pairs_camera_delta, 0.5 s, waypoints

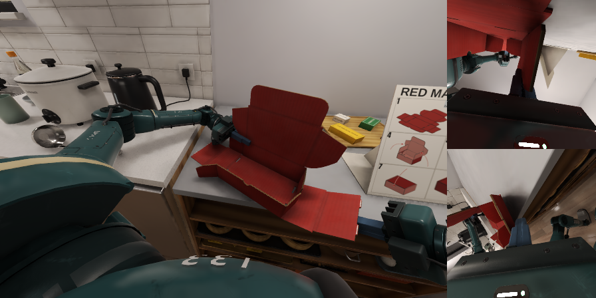R 281 164 338, -43 12 90, 38 92 6, 0. L 85 -27 514, 77 50 -40, 64 -54 55, 3. Base. Head 32 40. Camera 1264, 0 -77 -64

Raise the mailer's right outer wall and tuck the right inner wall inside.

R: position x=-42 y=-73 z=-12 rotation rx=-9.5 ry=-3.6 rz=-14.0 grip=+28 | L: position x=+0 y=+4 z=+4 rotation rx=+0.1 ry=-0.5 rz=+0.3 grip=-3 | base forward=+0 left=+0 turn_left=+0.0
